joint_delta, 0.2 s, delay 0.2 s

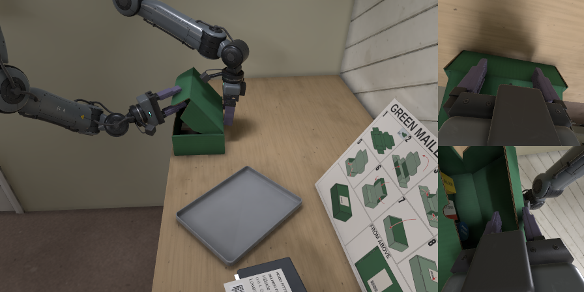R joints -5 14 -66 67 53 36 -65, 361 -14 979, 89 43 17, -19 0 98, 44. L joints 31 -14 -18 39 -2 -79 24, 513 16 894, -12 0 -99, -2 -100 0, 91. Torso joints 661. Base. Camera 461 -926 1455, 2 80 -59, 100 -4 -3

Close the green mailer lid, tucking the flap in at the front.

R455557507707419160470498 L500500500500499498499500 B500500500
